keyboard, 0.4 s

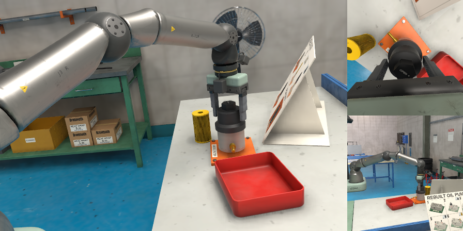R 121 341 933, 0 100 0, 74 0 -67, 82. Base. Camera 1315, -4 33 94, 99 13 0

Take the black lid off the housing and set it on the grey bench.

> x40
